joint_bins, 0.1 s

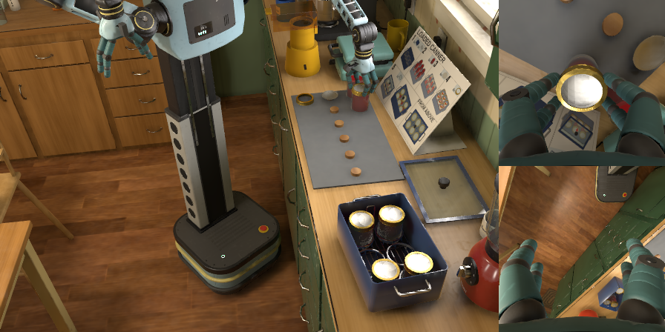R joints 40 134 -13 119 -44 101 102, 262 -396 1410, 0 0 -100, 0 100 0, 112, tips 19 -66 131, 19 66 131, -19 66 131, -19 -66 131. L joints 45 78 -67 98 -102 70 -165, 414 426 1013, 1 0 -100, -100 9 -1, 53, tips 20 34 130, 19 -35 131, -19 -36 131, -19 36 131. Torso joints 905. Base. Camera 1479 -903 2081, -62 45 -65, 64 77 -8

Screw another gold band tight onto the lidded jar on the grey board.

128 128 128 128 128 128 128 255 128 128 128 128 128 128 128 128 128 128 128 128 128 128 128 128 128 128 128 87 128 137 130 128 114 134 128 114 134 128 142 134 128 128 128 128
